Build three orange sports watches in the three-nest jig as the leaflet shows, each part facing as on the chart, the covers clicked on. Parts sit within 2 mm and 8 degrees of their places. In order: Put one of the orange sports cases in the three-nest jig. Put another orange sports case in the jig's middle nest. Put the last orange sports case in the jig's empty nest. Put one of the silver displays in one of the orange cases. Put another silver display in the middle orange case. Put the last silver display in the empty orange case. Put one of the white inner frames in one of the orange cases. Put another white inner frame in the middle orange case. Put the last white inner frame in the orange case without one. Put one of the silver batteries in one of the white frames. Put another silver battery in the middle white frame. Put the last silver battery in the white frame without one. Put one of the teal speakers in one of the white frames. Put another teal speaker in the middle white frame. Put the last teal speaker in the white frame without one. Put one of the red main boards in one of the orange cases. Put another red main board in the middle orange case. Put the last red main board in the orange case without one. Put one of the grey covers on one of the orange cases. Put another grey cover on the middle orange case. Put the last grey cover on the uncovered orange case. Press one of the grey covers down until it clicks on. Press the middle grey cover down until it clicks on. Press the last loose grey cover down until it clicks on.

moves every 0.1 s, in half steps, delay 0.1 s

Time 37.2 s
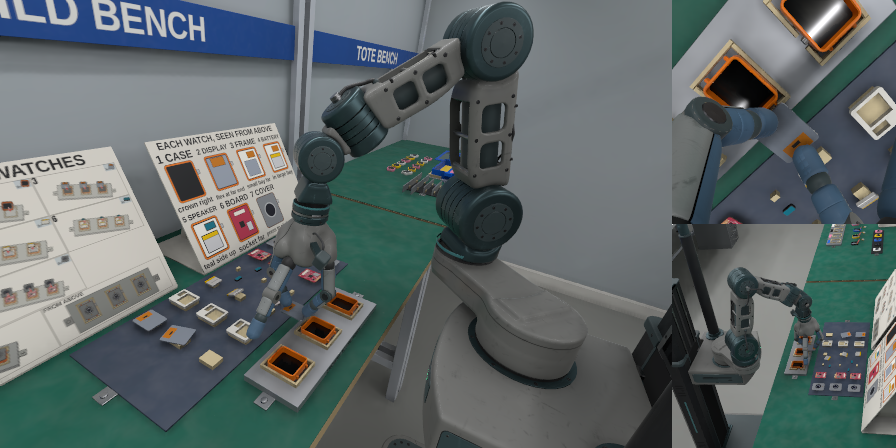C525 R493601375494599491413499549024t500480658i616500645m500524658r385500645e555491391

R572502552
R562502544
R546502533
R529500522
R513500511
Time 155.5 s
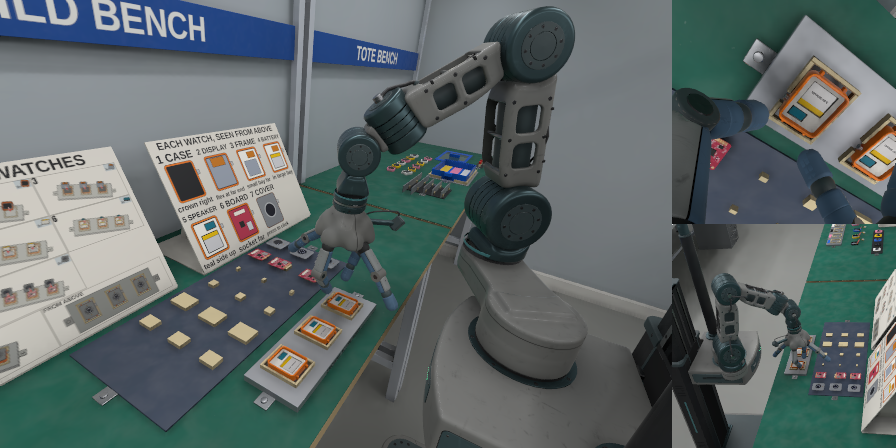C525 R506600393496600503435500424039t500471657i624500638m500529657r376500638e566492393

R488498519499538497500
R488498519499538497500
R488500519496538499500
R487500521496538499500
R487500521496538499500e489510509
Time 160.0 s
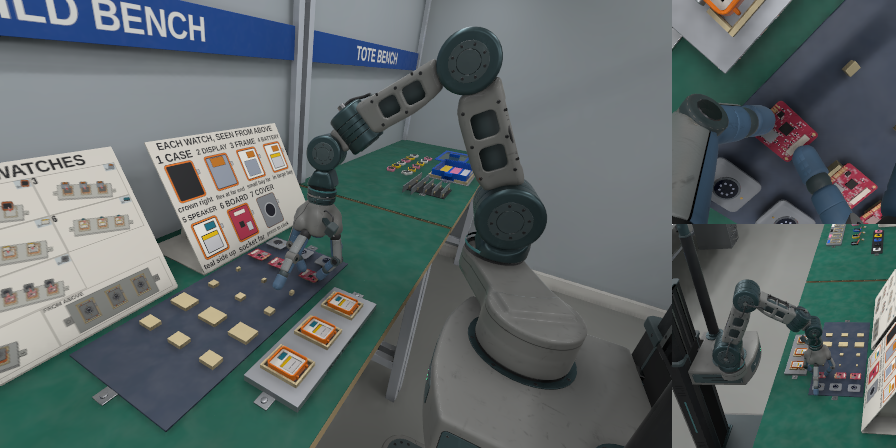C525 R493608413495599491412500548025t500478658i624500638m500522658r376500638e550498403

Rt500502499m500498499
Rt500502498i499500502m500496498r501500502
R500498500i498500502r502500502
R500488500i496500504r504500504
R499474491i494500505r506500505
R498462474
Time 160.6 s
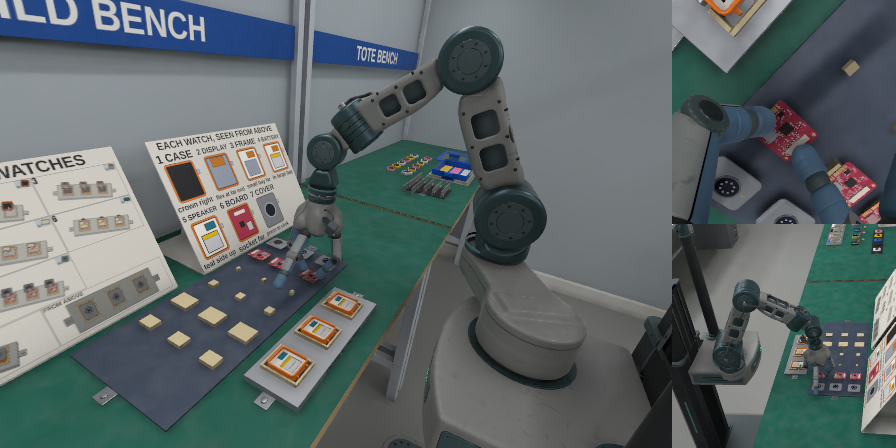C525 R493607413495599491412500548025t500478657i622500640m500522658r378500640e551498403

R497464449
R495476423500502500500i498500502r502500502
R493490408
R493498403
R494500404i502500499r499500499
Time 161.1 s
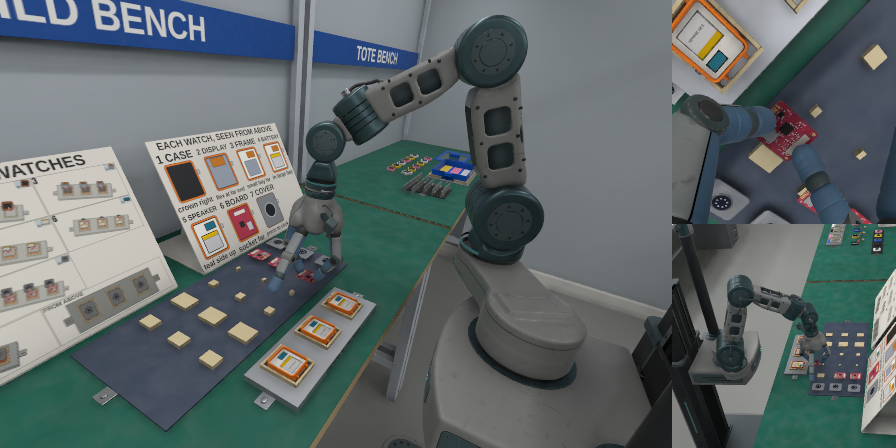C525 R492600398495599491413500549025t500478657i617500644m500522658r383500644e554495397

R494502404i503500497r497500498
R494502406
R494502406
R493502403
R493502403e480506469
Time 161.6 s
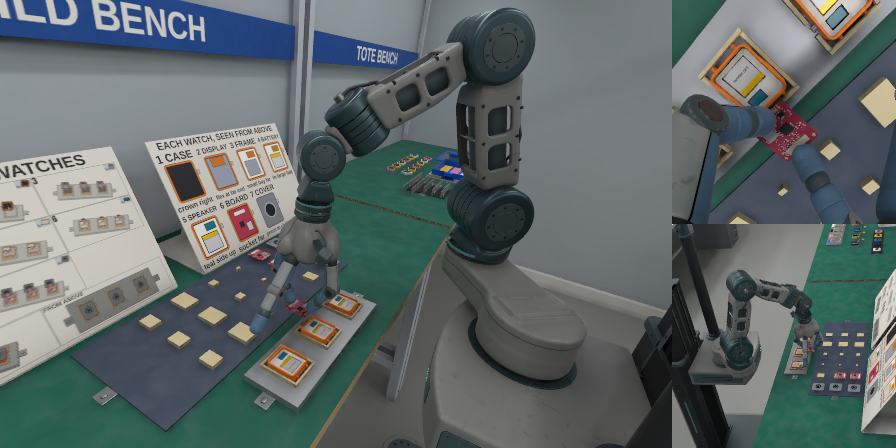C525 R490601372495599491413500549025t500478657i619500643m500522658r381500643e551493389

R495502410e480510471
R497502424
R497502442
R496500465
R500500485
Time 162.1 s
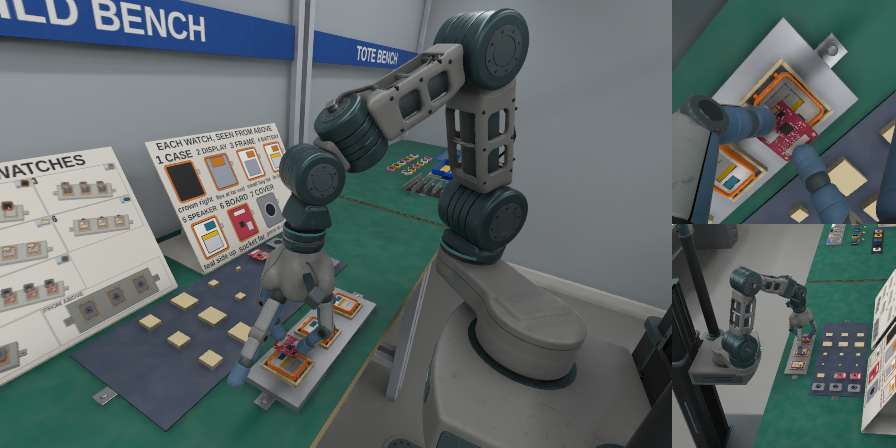C525 R489601350495600491413500549025t500478657i619500642m500522658r381500643e545495381

R500500494
hold
hold
hold
R500508500
R499516497
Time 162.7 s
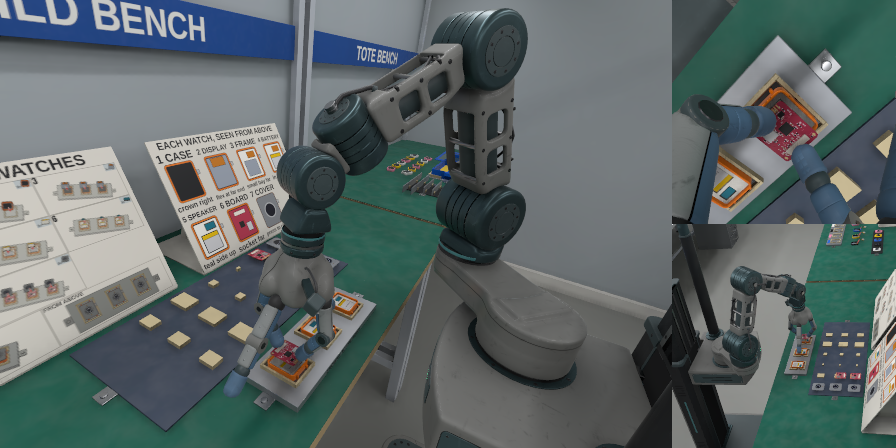C525 R488601348495599491413500549025t500478657i619500642m500522658r381500643e544495381

R499516497
R500512500
hold
R500502500
hold
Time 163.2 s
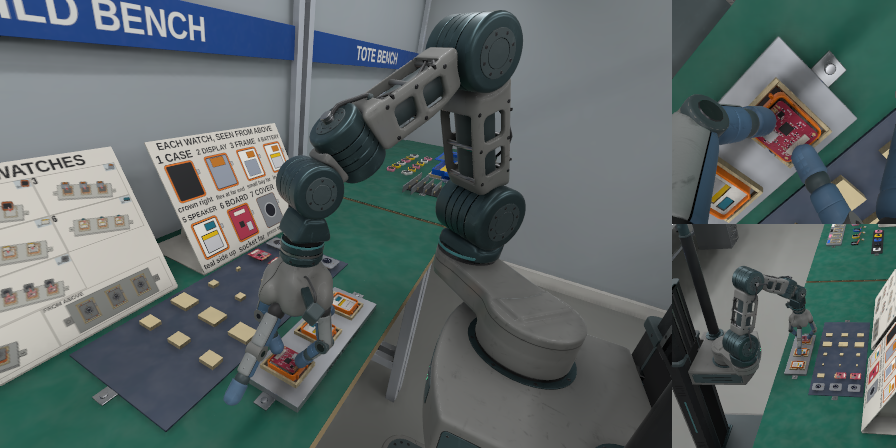C525 R488605348495599491413500549025t500478657i619500642m500522658r381500643e543496380

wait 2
Rt500502499m500497498r499500499
Rt500498500i502500498m500501499r497500498
Rt500495500i504500496m500505499r496500496
Rt500494500i504500496m500506500r496500496
hold
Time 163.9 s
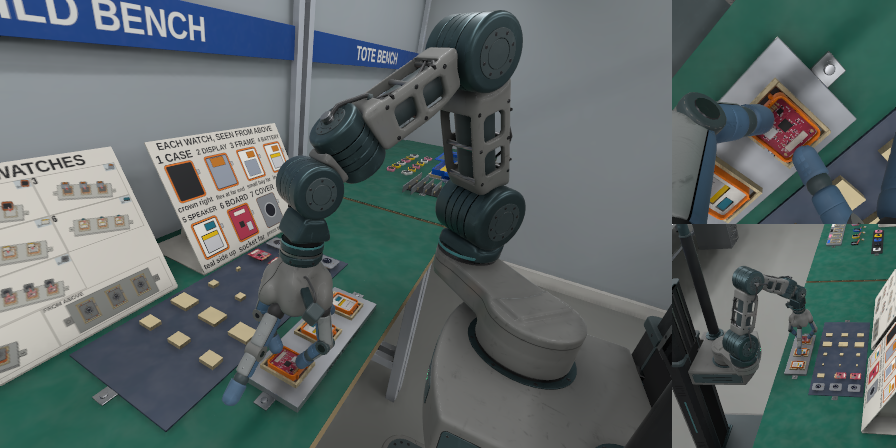C525 R488605348495599491413500549033t500474657i623500640m500526657r377500640e543496380

hold
R499494502
R498482508
R496476526
R492480554500498500500
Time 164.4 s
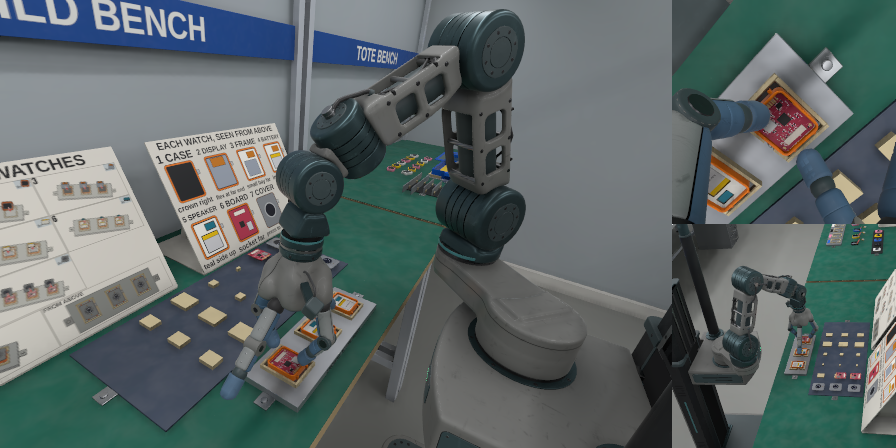C525 R488602349495599491413500549037t500472657i624500638m500528657r376500638e543495381

R486488579
R482494599
R479498607500498500500
R479500609
R479500609
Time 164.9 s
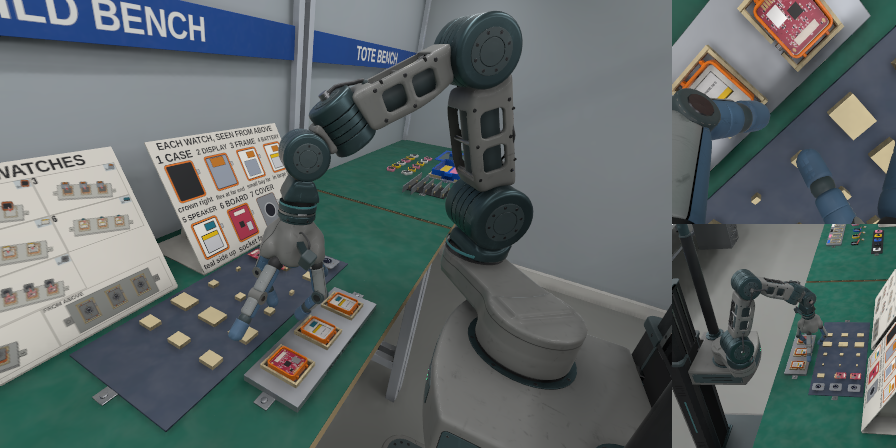C525 R484600373495599490412500547037t500472657i624500638m500528657r376500638e546495388

R479500609502498501500
R481500607
R481500607
R481502609
R479504609502498501500
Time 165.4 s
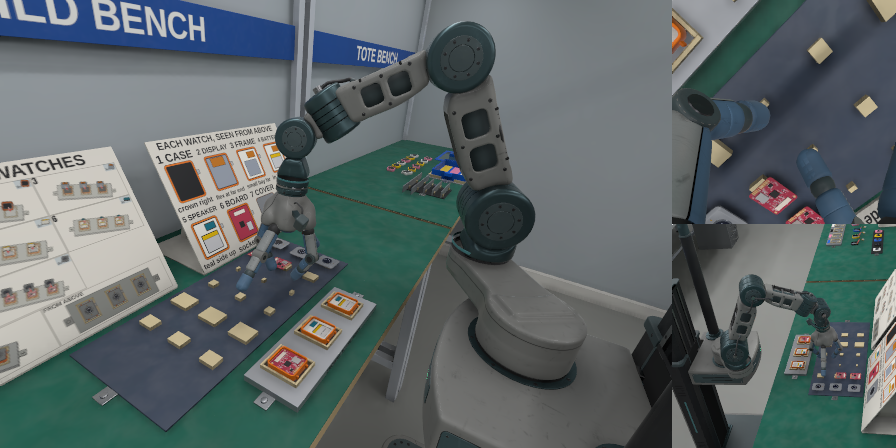C525 R479600401495599490411500546037t500472657i624500638m500528657r376500638e543498398

R480508597e479526542
R484512579
R491514556500500500500
R494510534
R495504515502498501500
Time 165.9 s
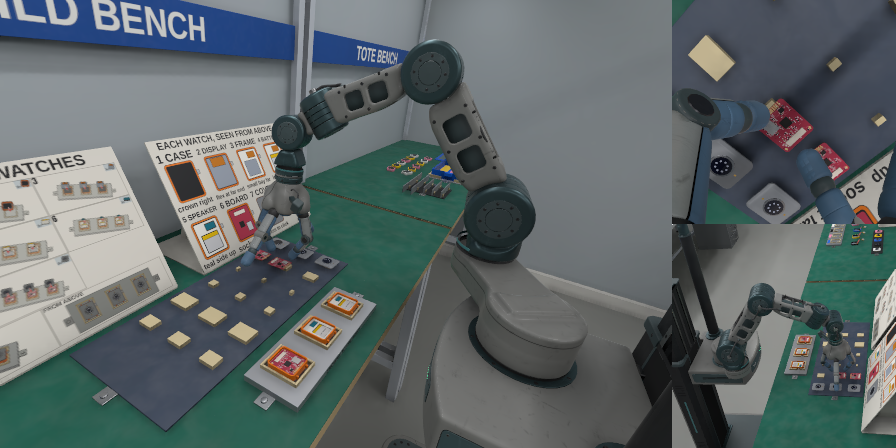C525 R475603422496599490411501545037t500472657i624500638m500528657r376500638e538503408

hold
hold
hold
hold
R499514497
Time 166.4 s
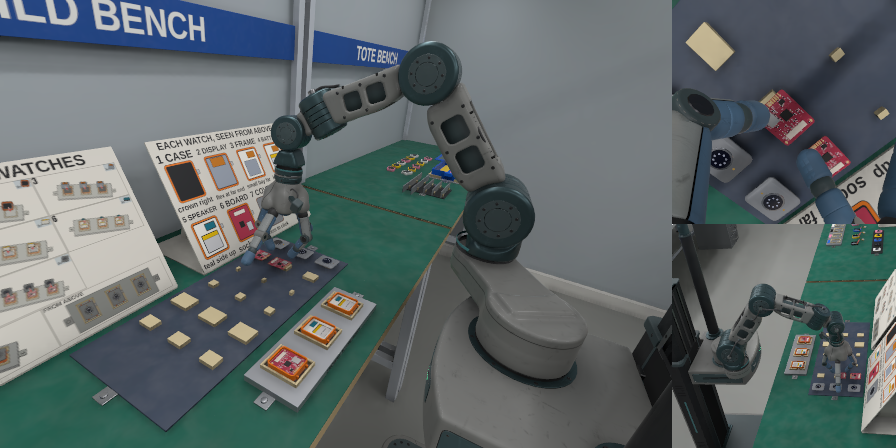C525 R474603424495599491410500544037t500472657i624500638m500528657r376500638e537504409

R497524495
R497524495
R501516498
R502512501
R500508500
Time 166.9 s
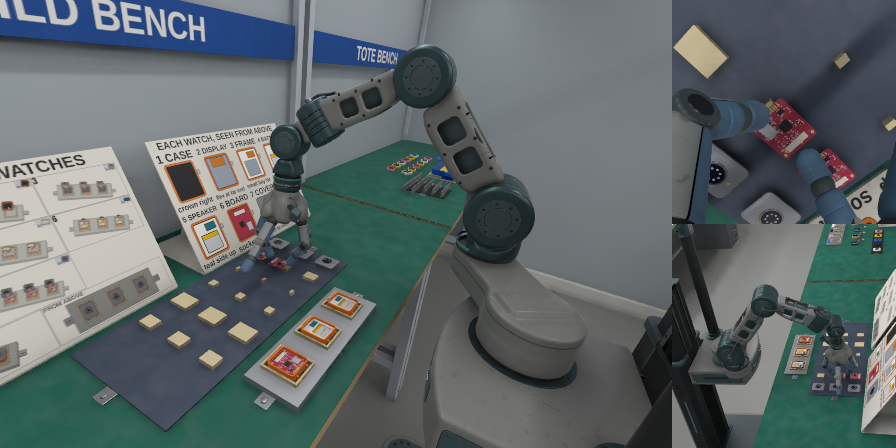C525 R474608423495599491410500544037t500472657i624500638m500528657r376500638e535505409

hold
hold
R500500500
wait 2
Rt500504500m500495500
hold
Rt500504500
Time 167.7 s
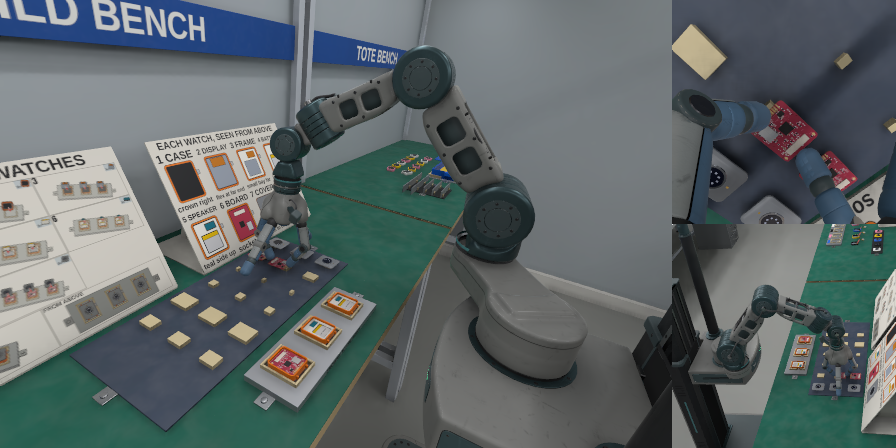C525 R474608423495599491410500544033t500474657i624500638m500526657r376500638e535506409

Rt500499500m500495500
Rm500495500
Rm500495500
Rm500495500
Rm500495500
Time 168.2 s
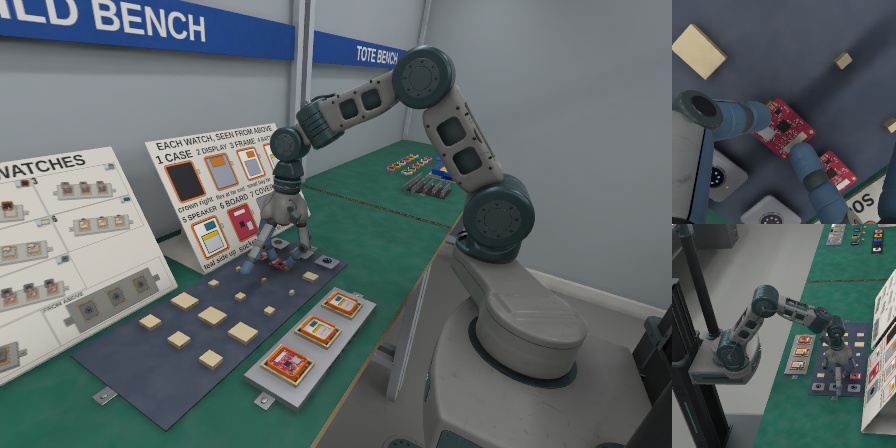C525 R474608423495599491410500544027t500473658i624500638m500519657r376500638e535506409

Rm500495500
Rt500501500m500499500
Rt500503499i499500501m500497498r501500501
Ri498500502r503500502
R500496500i497500503r503500503
R500488500r504500503
R505474491i498500502r505500504
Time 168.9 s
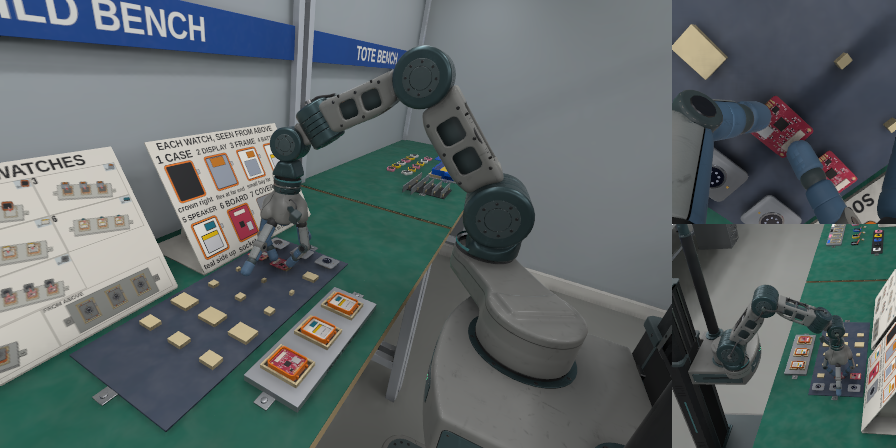C525 R474608423495599491410500544025t500473658i621500641m500517658r379500641e536505409

R512462476500502500500
R524464451
R537478423
R544490405500502500500
R546498399
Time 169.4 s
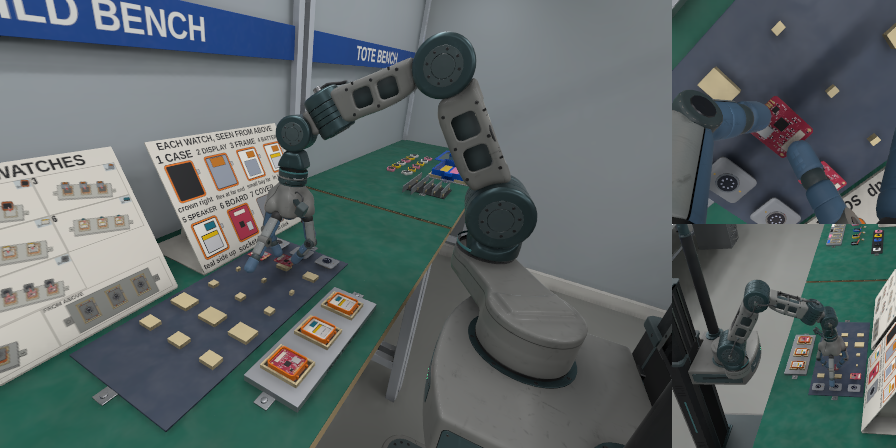C525 R479601413495599491411499545025t500473658i620500642m500517658r383500644e542500403

R548502400498502499500
R548502400
R548502400499502497500
R548502400
R543502409498502499500
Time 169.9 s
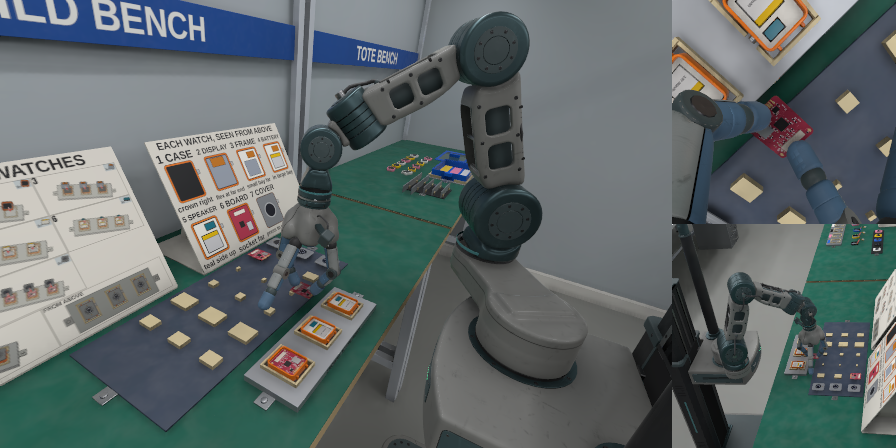C525 R492601384495600492412499547025t500473658i620500642m500517658r383500644e554493392

R536502425498502499500
R525502447
R514502469
R507500485
hold
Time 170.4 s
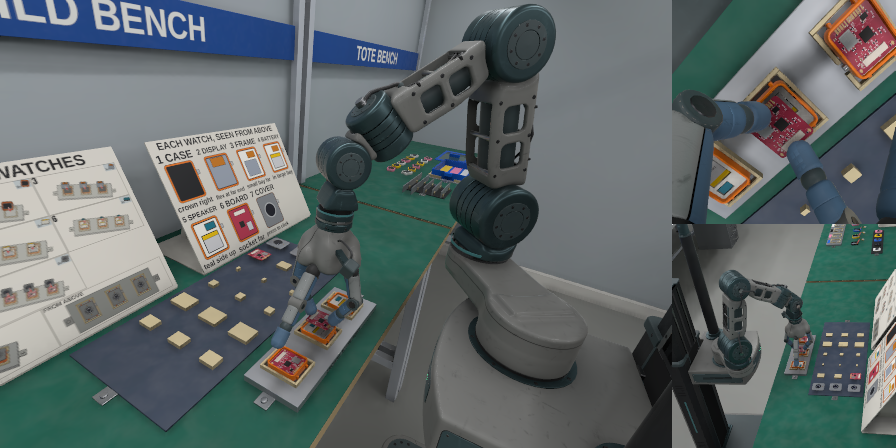C525 R499601369495599491413500548025t500473658i620500642m500517658r383500644e557492389

hold
hold
R496504501500502500500
R494508500e497510497
R494510500500502500500e494506498
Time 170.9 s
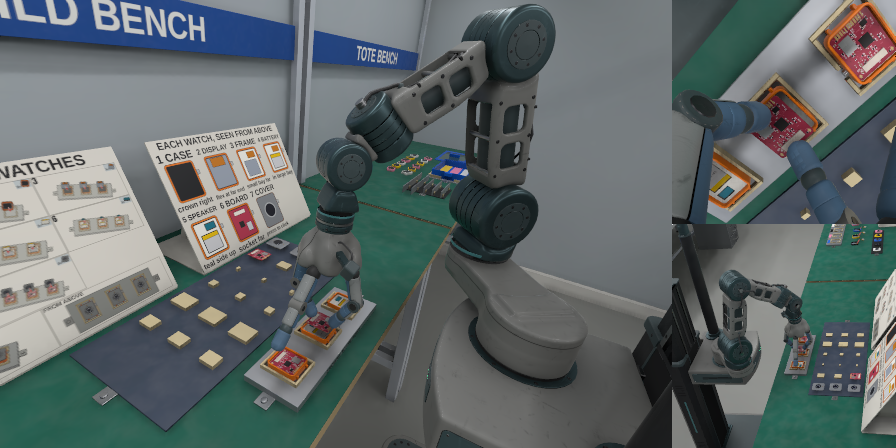C525 R499602368495599491413500549025t500473658i620500642m500517658r383500644e557492389

R496510501e492506498
R494510500e492504498
R500510500e494502498
hold
hold
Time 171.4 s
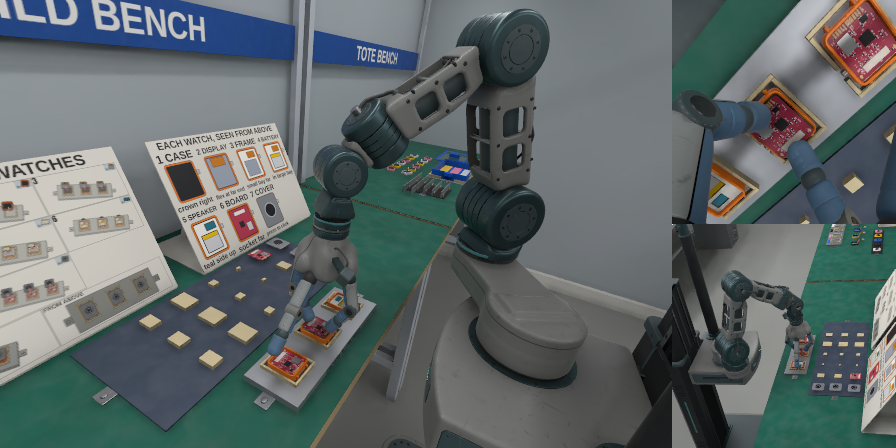C525 R498605368495599491413500549025t500473658i620500642m500517658r383500644e555494389

hold
Rr501500501
Rt500502499i501500499m500500499r499500499
Rt500500499i503500498m500507500r495500496
Rt500498500i504500496m500511500r493500494
Rr494500495
hold
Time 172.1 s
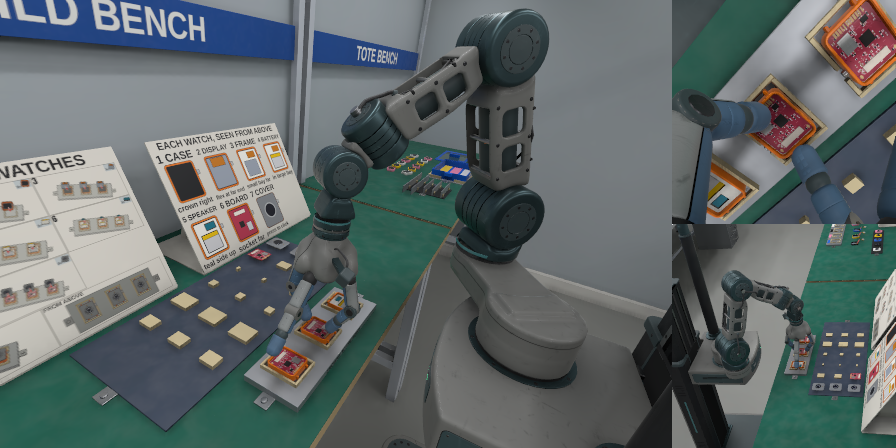C525 R498605368495599491413500550033t500472657i623500639m500524657r378500640e555494389

R500498500
R497488503
R492478512
R480478536
R467484559
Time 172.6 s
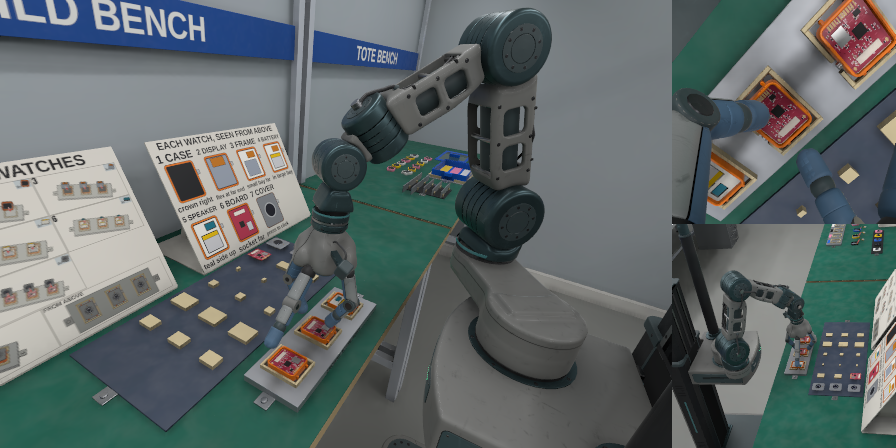C525 R497602370495599491413500549038t500471657i624500638m500528658r376500638e556493389

R453492576
R448498584
R447500588
R447500590
R447500588
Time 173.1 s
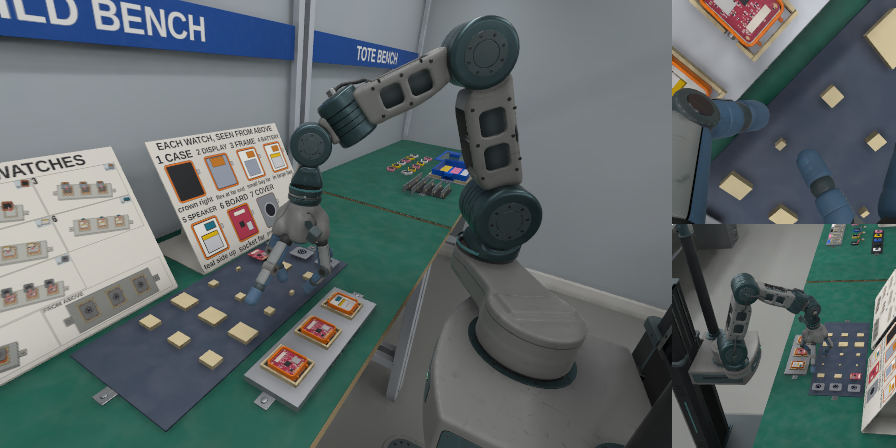C525 R483600394495599490413501549038t500471657i624500638m500528658r376500638e547496396

R447500588
R447500590
R447500590
R447504588
R448506584
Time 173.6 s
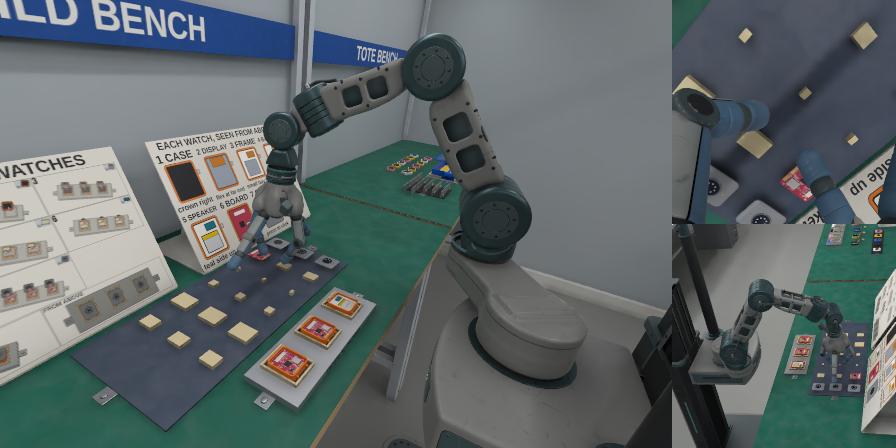C525 R471600415495599490413501549038t500471657i624500638m500528658r376500638e537502404

R456510574
R464514560
R477512539
R488508519
R496502507
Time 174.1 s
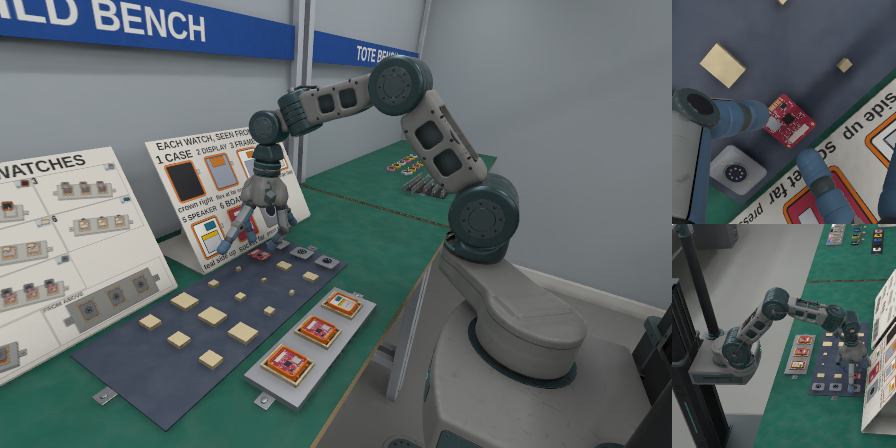C525 R461603431495599490413501549038t500471657i624500638m500528658r376500638e526510413

R497500501
hold
hold
hold
R499512497500498500500e501510503
